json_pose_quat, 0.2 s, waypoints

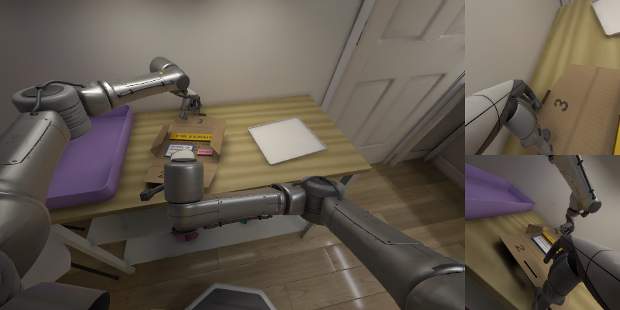R 457 202 35, 16 7 -99, 90 40 17, 34, tips 14 16 124, 16 84 125, 7 47 81, -11 43 72. L 792 276 10, -19 10 -98, -86 46 22, 28, tips 15 -20 122, 16 -82 124, 6 -47 80, -11 -44 72. Base. Head 7 48. Camera 133 11 528, 66 8 -75, 12 -99 0
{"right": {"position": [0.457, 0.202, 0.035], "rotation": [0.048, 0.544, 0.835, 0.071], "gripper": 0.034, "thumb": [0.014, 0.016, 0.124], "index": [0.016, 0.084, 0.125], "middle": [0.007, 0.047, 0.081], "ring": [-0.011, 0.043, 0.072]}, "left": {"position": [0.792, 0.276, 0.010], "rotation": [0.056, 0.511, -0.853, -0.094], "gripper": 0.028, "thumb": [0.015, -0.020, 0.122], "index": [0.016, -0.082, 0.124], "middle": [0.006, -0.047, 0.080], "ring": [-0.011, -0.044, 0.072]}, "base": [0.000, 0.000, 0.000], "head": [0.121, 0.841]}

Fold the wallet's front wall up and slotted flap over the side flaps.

{"right": {"position": [0.463, 0.204, 0.053], "rotation": [0.048, 0.527, 0.845, 0.072], "gripper": 0.019, "thumb": [0.015, 0.020, 0.123], "index": [0.016, 0.085, 0.125], "middle": [0.007, 0.046, 0.080]}, "left": {"position": [0.792, 0.276, 0.008], "rotation": [0.058, 0.510, -0.853, -0.096], "gripper": 0.030, "thumb": [0.015, -0.019, 0.123], "index": [0.016, -0.083, 0.125], "middle": [0.006, -0.047, 0.081]}, "head": [0.119, 0.840]}
